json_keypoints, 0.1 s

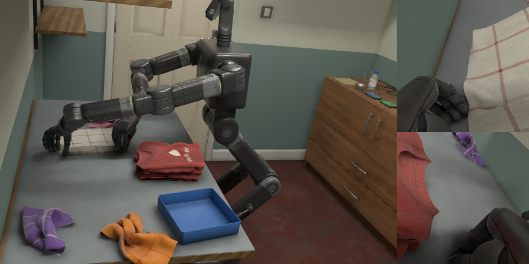R 433 237 19, 11 13 -99, 61 78 17, 0, tips 15 42 126, 20 52 126, 4 50 126, -13 47 121, -28 48 109. L 673 258 17, 3 -5 -100, -54 84 -5, 36, tips 15 -21 124, 21 -72 125, 4 -72 125, -12 -73 121, -27 -75 109. Base. Camera 586 1742 784, -26 -88 -40, -96 23 13
{"right": {"points": [419.6, 220.4, 137.0, 426.5, 228.8, 17.0, 438.6, 244.3, 20.5], "thumb": [14.9, 42.4, 125.6], "index": [19.8, 52.1, 126.1], "middle": [4.3, 50.3, 126.2], "ring": [-12.9, 46.8, 121.4], "little": [-28.2, 48.3, 109.2]}, "left": {"points": [669.7, 263.6, 136.9, 657.8, 281.8, 15.5, 688.4, 234.4, 18.6], "thumb": [15.0, -21.0, 123.8], "index": [21.2, -72.5, 124.9], "middle": [4.4, -72.4, 125.2], "ring": [-12.5, -72.9, 121.3], "little": [-27.4, -74.8, 109.0]}, "base": [0.0, 0.0, 0.000]}

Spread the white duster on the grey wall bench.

{"right": {"points": [418.2, 225.8, 136.6, 424.9, 234.1, 16.7, 437.4, 250.0, 20.2], "thumb": [17.2, 66.1, 116.1], "index": [19.7, 37.5, 120.0], "middle": [4.8, 43.0, 122.5], "ring": [-12.3, 44.6, 120.3], "little": [-27.9, 48.8, 109.3]}, "left": {"points": [669.8, 263.7, 137.7, 657.8, 282.1, 16.3, 688.6, 234.3, 19.4], "thumb": [14.9, -20.5, 123.9], "index": [21.3, -72.5, 124.9], "middle": [4.4, -72.4, 125.1], "ring": [-12.4, -73.0, 121.3], "little": [-27.3, -74.8, 108.8]}, "base": [0.0, 0.2, 0.000]}
